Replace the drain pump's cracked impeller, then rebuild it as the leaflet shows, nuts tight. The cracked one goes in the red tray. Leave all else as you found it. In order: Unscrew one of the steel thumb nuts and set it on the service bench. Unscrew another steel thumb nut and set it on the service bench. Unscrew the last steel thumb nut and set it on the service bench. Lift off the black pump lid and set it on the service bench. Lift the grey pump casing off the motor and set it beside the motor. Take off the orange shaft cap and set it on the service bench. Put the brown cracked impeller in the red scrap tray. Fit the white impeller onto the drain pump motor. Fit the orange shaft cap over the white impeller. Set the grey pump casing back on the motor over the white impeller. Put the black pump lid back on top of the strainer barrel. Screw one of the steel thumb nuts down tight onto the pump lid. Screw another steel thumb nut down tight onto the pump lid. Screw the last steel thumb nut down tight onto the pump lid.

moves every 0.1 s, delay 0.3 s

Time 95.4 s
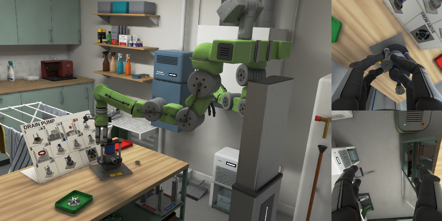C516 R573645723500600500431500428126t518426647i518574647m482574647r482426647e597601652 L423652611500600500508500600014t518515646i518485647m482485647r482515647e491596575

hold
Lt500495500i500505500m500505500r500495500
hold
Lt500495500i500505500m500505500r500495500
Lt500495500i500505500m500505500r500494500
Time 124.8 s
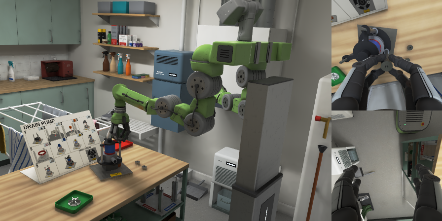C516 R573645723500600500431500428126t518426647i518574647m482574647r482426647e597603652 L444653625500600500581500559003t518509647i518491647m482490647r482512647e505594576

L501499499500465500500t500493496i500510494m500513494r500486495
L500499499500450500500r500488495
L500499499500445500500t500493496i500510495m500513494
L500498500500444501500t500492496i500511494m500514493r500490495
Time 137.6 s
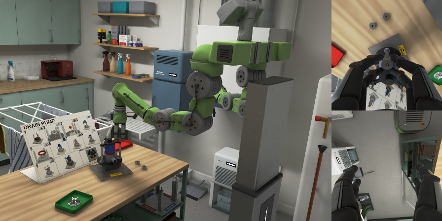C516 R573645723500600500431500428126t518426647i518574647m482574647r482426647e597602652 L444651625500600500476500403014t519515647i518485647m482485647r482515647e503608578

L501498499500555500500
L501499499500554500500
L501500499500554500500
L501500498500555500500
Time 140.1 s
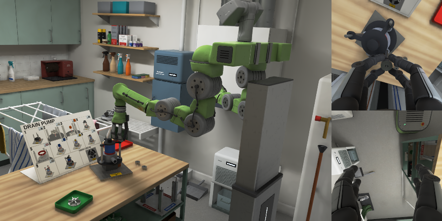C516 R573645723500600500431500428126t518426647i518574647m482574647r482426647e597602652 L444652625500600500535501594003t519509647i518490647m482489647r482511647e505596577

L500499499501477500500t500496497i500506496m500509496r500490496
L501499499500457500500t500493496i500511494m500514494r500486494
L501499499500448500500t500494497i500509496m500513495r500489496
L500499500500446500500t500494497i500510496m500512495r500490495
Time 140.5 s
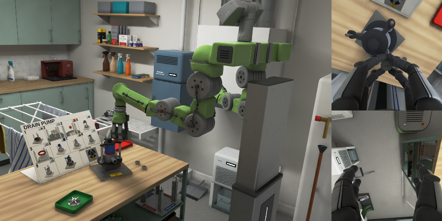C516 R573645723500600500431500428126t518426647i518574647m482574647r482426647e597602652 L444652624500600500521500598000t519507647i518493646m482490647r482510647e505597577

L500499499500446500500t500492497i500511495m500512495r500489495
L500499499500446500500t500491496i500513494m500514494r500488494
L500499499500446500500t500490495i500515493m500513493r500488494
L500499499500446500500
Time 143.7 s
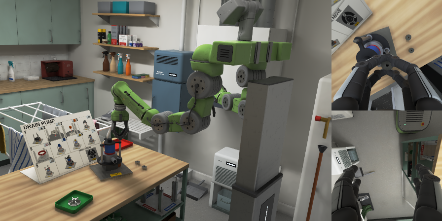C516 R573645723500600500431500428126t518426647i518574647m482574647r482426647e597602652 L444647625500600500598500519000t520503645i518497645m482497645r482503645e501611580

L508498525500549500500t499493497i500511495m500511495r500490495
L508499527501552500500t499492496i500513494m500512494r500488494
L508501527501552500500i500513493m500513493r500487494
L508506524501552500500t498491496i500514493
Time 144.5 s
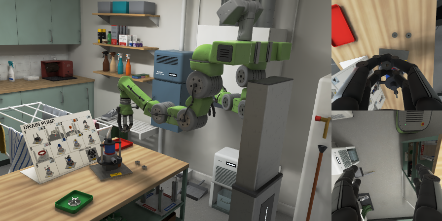C516 R573645723500600500431500428126t518426647i518574647m482574647r482426647e597602652 L450647645500600500540499408000t520503646i518497646m482497645r482503645e501604590

L503526507501553501500r500487493
L502527505501553501500t499491496i500513493m500513494r500488494
L502527504501552500500
L502527503500552500500t498492496i500513494m500512494
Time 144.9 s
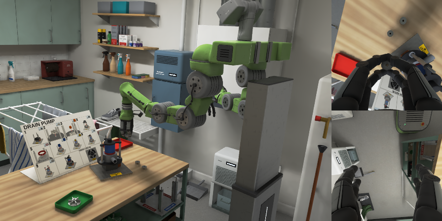C516 R573645723500600500431500428126t518426647i518574647m482574647r482426647e597602652 L451658650500600500463500407000t520502646i518497646m482497645r482503645e501605593

L502528502501552501500t498494497i500510496m500509496r500490496
L501528501501552501500r500491496
L501528500501552500500t499494497m500508496
L501527500501552500500t499496498i500508496m500507497r500493497
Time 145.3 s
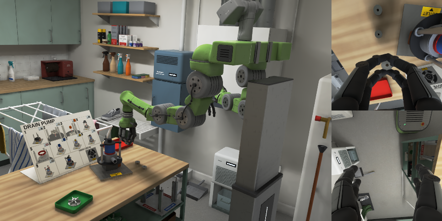C516 R573645723500600500431500428126t518426647i518574647m482574647r482426647e597602652 L452670653500600500408500461000t520502646i518496646m482498646r482504646e502607594

L501528499501552500500r500492497
Re499501501 L501528499500552501500t499495497i500509496m500508496r500491496e496496505
L500526499501548501500e496498505
L500522499501532500500
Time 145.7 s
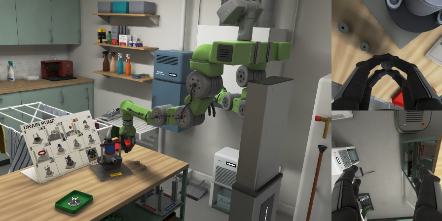C516 R573645723500600500431500428126t518426647i518574647m482574647r482426647e597602652 L452683653501600500407501537000t520503646i518497646m482498646r482504646e501609595

L500517497500513500500t498493497i500511495m500511495r500489495
L500507498501503501500t498492496i500512494m500512494r500488494
Lt499494498i500509496m500508496r500491496
hold
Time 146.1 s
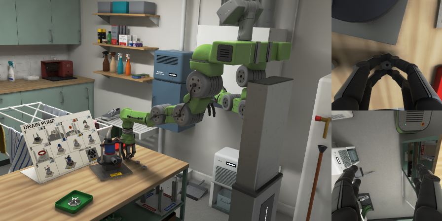C516 R573645723500600500431500428126t518426647i518574647m482574647r482426647e597602652 L452693653501600499435501576000t520503646i518497646m482498646r482504646e499608597

Lt499493497i500510495m500509495r500490495
Lt499495498i500508497m500507497r500493497
L501501498500500500500t499502499i500501498m500500499r500499498
L501501498500501500500t499513500i500489500m500488501r500511500
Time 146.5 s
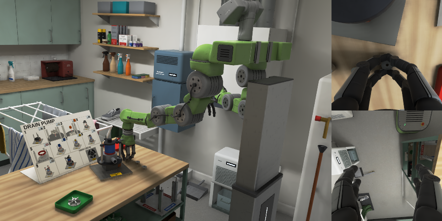C516 R573645723500600500431500428126t518426647i518574647m482574647r482426647e597602652 L452693653500600500436500576000t520503646i518497646m482498646r482504646e500609596

Lt499520501i500480501m500479501r500519501
L500500499500499500500t499519501i500479501m500478501r500520501
L500499499500499500500t499515501i500484501r500514501
Lt499509500i500489500m500493500r500506500
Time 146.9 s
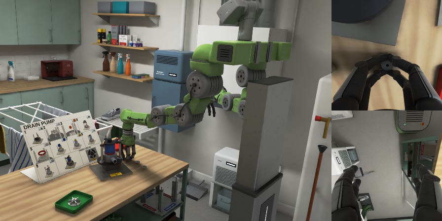C516 R573645723500600500431500428126t518426647i518574647m482574647r482426647e597602652 L452693653500600500436500577016t519517646i518485646m482485646r482516646e500609596

Li500493500m500499500r500501500
L500498498t500499500i500499500m500501500r500498500
L500492498t500492498i500510498m500508498r500492498
L500483499t500487497i500518496m500514496r500486496
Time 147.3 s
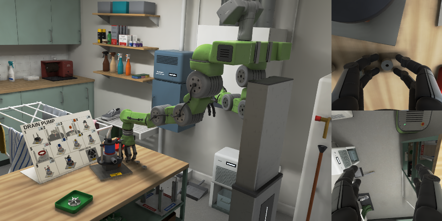C516 R573645723500600500431500428126t518426647i518574647m482574647r482426647e597602652 L452693653500600500436500577039t518528647i518473646m482475646r482524646e500609596

L501470498500504500500t500488497i500518495m500515495r500485495
L501459497500508500500t500503502i500495502m500494502r500507502
L499450496500511500500
L498446495499513499500
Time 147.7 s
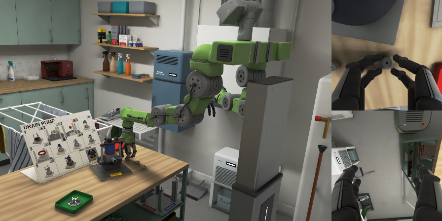C516 R573645723500600500431500428126t518426647i518574647m482574647r482426647e597602652 L452687653500600500437500578013t518517644i518487643m482487643r482512643e501608595

L497445492499514499500r500505501
L495446488499514500500t500501500
L491450482499513500500e496481494
L488456476499513499500e493487492
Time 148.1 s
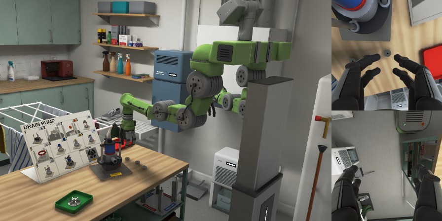C516 R573645723500600500431500428126t518426647i518574647m482574647r482426647e597602652 L451664651500600501452499588031t518523647i518477647m482477646r482524647e502600592

L485469470499512499500
L483482465499511499500
L480493459499512499500
L478499456500512500500
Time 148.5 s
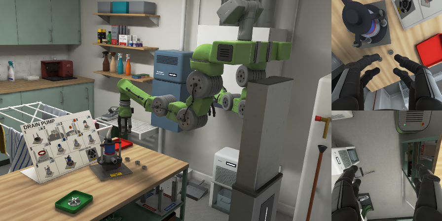C516 R573645723500600500431500428126t518426647i518574647m482574647r482426647e597602652 L446646642499600500470499595032t518524647i518476647m482476647r482524647e501594588

L482504463500510500500
L488505474499507500500
L494503487
L499501496500501500500
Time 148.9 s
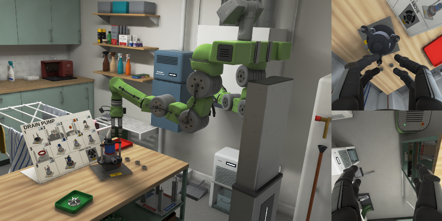C516 R573645723500600500431500428126t518426647i518574647m482574647r482426647e597602652 L436646624500600501487499599032t518524647i518476647m482476647r482524647e499593579

hold
hold
hold
hold
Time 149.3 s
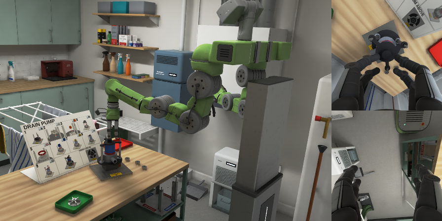C516 R573645723500600500431500428126t518426647i518574647m482574647r482426647e597602652 L435647623500600500489500599032t518524647i518476647m482476647r482524647e498594578

L501507498
L502514497500499500500
L502514498
L501511499
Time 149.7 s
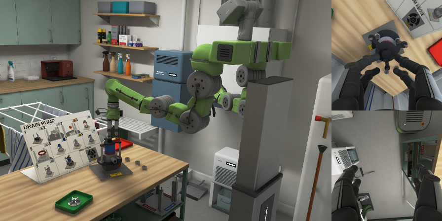C516 R573645723500600500431500428126t518426647i518574647m482574647r482426647e597602652 L436649622500600500489500599032t518524647i518476647m482476647r482524647e498594578

L501506499
hold
hold
Lt500494500i500505500m500505500r500495500
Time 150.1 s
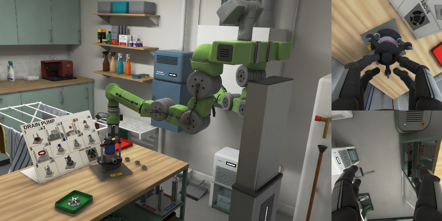C516 R573645723500600500431500428126t518426647i518574647m482574647r482426647e597602652 L436653622500600500488500599032t518524647i518476647m482476647r482524647e499597578

hold
Lt500494500i500505500m500505500r500495500
Lt500494500i500505500m500505500r500495500
Lt500499500i500505500m500505500r500495500
Li500501499m500505500r500495500
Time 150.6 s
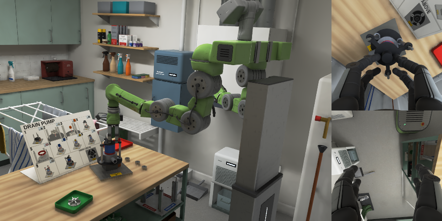C516 R573645723500600500431500428126t518426647i518574647m482574647r482426647e597602652 L436653622500600500488500599023t518519647i518480647m482480647r482520647e499597578

Li500500499m500505500r500495500
Lm500505500r500495500
Lm500505500r500495500
Lm500505500r500495500
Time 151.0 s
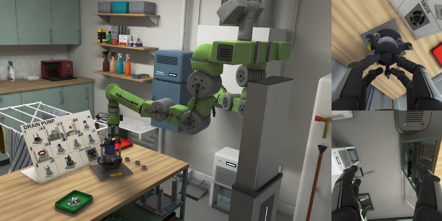C516 R573645723500600500431500428126t518426647i518574647m482574647r482426647e597602652 L436653622500600500488500599022t518519647i518481647m482486647r482514647e499597578

Lm500505500r500495500
Lm500505500r500495500
Lt500495498i500506498m500505498r500495498
Lt500488496i500515495m500513493r500487493
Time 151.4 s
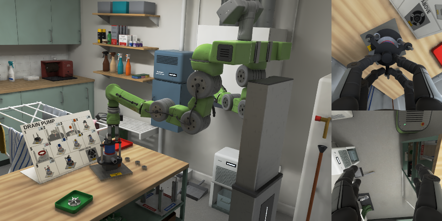C516 R573645723500600500431500428126t518426647i518574647m482574647r482426647e597602652 L436653622500600500488500599022t518518647i518480647m482492647r482508647e499597578

Lt500482492i500523490m500521487r500479487
Lt500482492i500524489m500522487r500478487
L501496499t500482492i500525489
L501491499
L501484499
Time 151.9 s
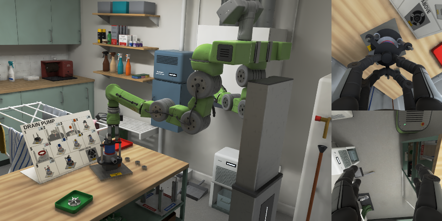C516 R573645723500600500431500428126t518426647i518574647m482574647r482426647e597602652 L436653622500600500488500599017t518516646i518482646m482495645r482505645e499597578

L500477499
L504478500
L510485503500501500500
L521492508499502500500
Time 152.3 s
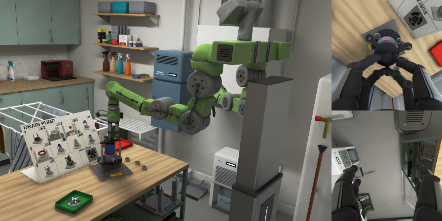C516 R573645723500600500431500428126t518426647i518574647m482574647r482426647e597602652 L436647622500600500488500599017t518516646i518482646m482495645r482505645e499594578

L533496514499502500500
L543498519500503500500e522509502
Re499500502 L547498520500504500500e523513502
L549499521500504499500
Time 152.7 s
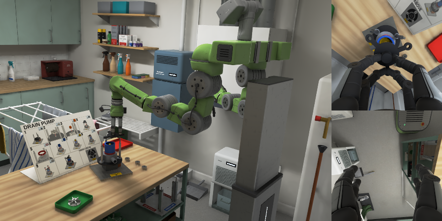C516 R572645723500600500431500428126t518426647i518574647m482574647r482426647e597602652 L446642627499600500491500600017t518516646i518482646m482495645r482505645e504593578

L549499522500503499500
L549502521500503499500
L548505521500504499500
L547511520500504499500
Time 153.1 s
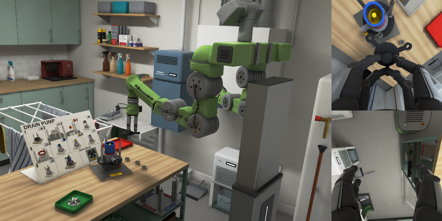C516 R573645723500600500431500428126t518426647i518574647m482574647r482426647e597602652 L465642635499600500496500600017t518516646i518482646m482495645r482505645e515597578

L545518519500504499500
L540528517500504499500
L534536514501503499500
L528542511501503499500
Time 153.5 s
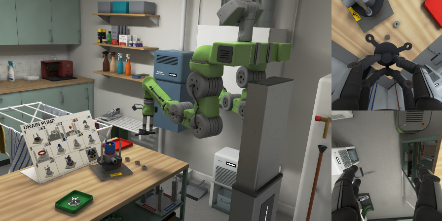C516 R573645723500600500431500428126t518426647i518574647m482574647r482426647e597602652 L487648645499600499502501600017t518516646i518482646m482495645r482505645e523602579

L521546508501504500500
L515549505501504500500
L510552503501503500500
L506548502501503500500
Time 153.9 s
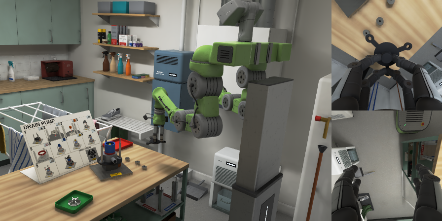C516 R573645723500600500431500428126t518426647i518574647m482574647r482426647e597602652 L498665650500600499507501600017t518516646i518482646m482495645r482505645e527612579

L503542500501503500500
L501532499
L499521499
L499512498
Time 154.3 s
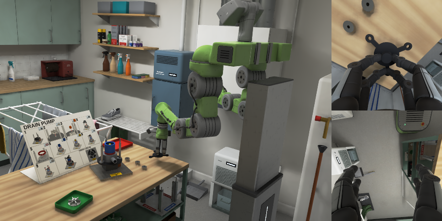C516 R573645723500600500431500428126t518426647i518574647m482574647r482426647e597602652 L501685651500600499512501599017t518516646i518482646m482495645r482505645e528620579

hold
hold
hold
hold
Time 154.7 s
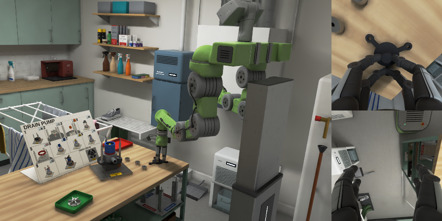C516 R573645723500600500431500428126t518426647i518574647m482574647r482426647e597602652 L501692651500600499512501599017t518516646i518482646m482495645r482505645e528623579

hold
L499500499
hold
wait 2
L499500499500501500500t500491497i500513496m500511495r500489495
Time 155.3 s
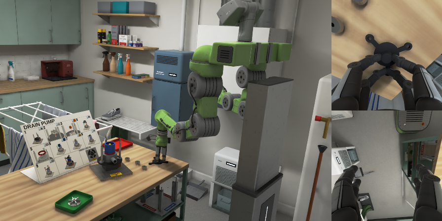C516 R573645723500600500431500428126t518426647i518574647m482574647r482426647e597602652 L501692651500600500512500599017t518516646i518482646m482495645r482505645e528623579

Lt500501500i500501500m500501500r500499500
Li500499500m500499500r500501500
Lt500501500i500499500m500499500r500501500
Lt500502499i500498499m500498499r500502499
Lt500503500i500498500
Lt500509500i500491500m500487500r500513500
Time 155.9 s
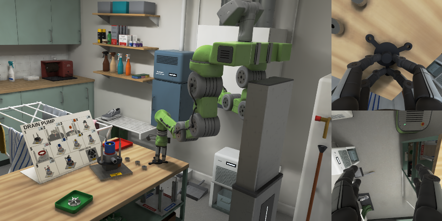C516 R573645723500600500431500428126t518426647i518574647m482574647r482426647e597602652 L501692651500600500513500599023t518519646i518480646m482492646r482508646e528623579

L501498498t500516500i500486500m500479501r500521501
L501492498t500523499i500482500m500476501r500524501
L500483499500499500500t500519500i500482501m500477501r500523501
L499472499500497500500t500515500i500482500m500480500r500520500
L498462498500495500500t500506501i500489500m500486500r500514500
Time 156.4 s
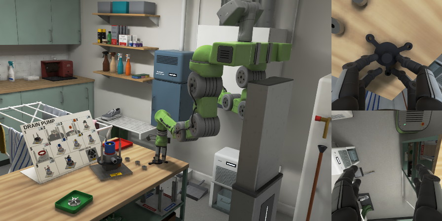C516 R573645723500600500431500428126t518426647i518574647m482574647r482426647e597602652 L501690651500600500513500599051t518534646i518467646m482475646r482526646e528622579

L496454497500492499500t500501501i500496500
L492450495500490499500t500498500i500501500
L486450493500490500500i500502500
L481452490499490500500
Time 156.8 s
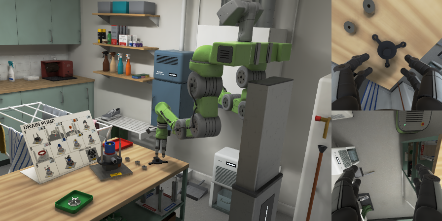C516 R573645723500600500431500428126t518426647i518574647m482574647r482426647e597602652 L500675651500600500505500600080t518547647i518452647m482455647r482545647e528618579

L474457487499490500500i500501500
L467463484499490500500
L461471481499490500500
L456478480499490500500
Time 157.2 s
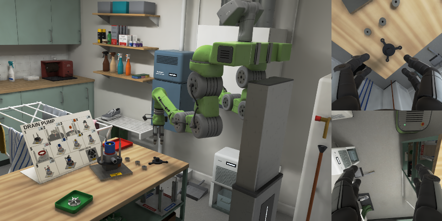C516 R573645723500600500431500428126t518426647i518574647m482574647r482426647e597602652 L492655648500600501490499600076t518546646i518453647m482454647r482546647e525609579

L454486479499490500500
L453492478500490500500
L453496477500490500500
L453498477500490501500
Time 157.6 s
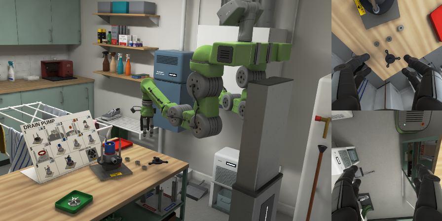C516 R573645723500600500431500428126t518426647i518574647m482574647r482426647e597602652 L473645640500600500476500597076t518546646i518453647m482454647r482546647e518602579

L453500478500490501500
L453501478500490501500
L454501478500491501500
L457502480500491501500
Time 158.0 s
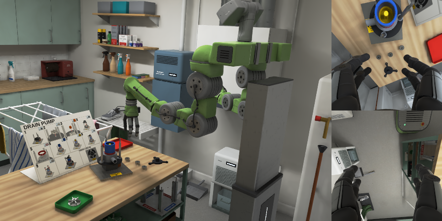C516 R573645723500600500431500428126t518426647i518574647m482574647r482426647e597602652 L450645630501600500460500591076t518546646i518454647m482454647r482546647e507600579

L466503484500493501500
L476503488500495501500
L489502493500497501500
hold
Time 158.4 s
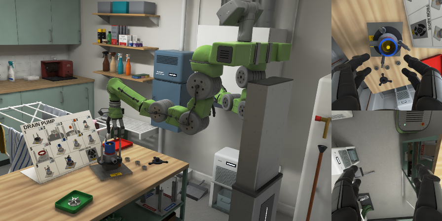C516 R572645723500600500431500428126t518426647i518574647m482574647r482426647e597602652 L434646623501600500450501586076t518546646i518454647m482454647r482546647e496598579

hold
L501499500
hold
hold
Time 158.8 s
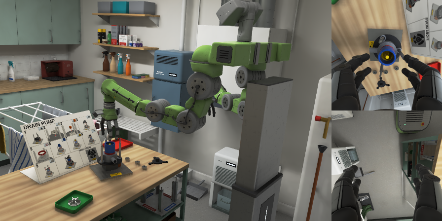C516 R573645723500600500431500428126t518426647i518574647m482574647r482426647e597602652 L431647621500600500448500585076t518546646i518454647m482454647r482546647e494599579

hold
hold
hold
L503499499
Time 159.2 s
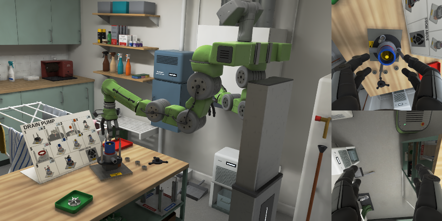C516 R573645723500600500431500428126t518426647i518574647m482574647r482426647e597602652 L431647622500600500448500585076t518546646i518454647m482454647r482546647e494599579

hold
hold
hold
L501510499
L502521499
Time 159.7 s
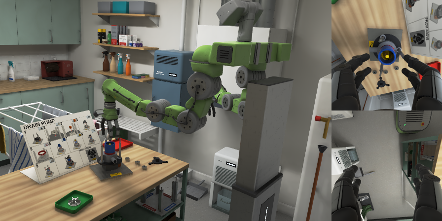C516 R573645723500600500431500428126t518426647i518574647m482574647r482426647e597602652 L431647622500600500448500585076t518546646i518454647m482454647r482546647e495599579

L502528499
L501530499e502511499
L501531499
L501530499
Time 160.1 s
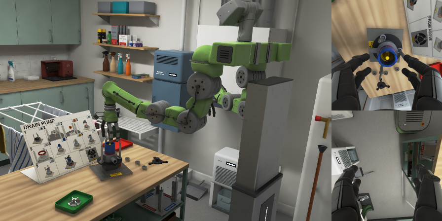C516 R573645723500600500431500428126t518426647i518574647m482574647r482426647e597602652 L432653622500600500447500585076t518546646i518454647m482454647r482546647e495603579

L501528499
L501523499
L501517499
L501511499
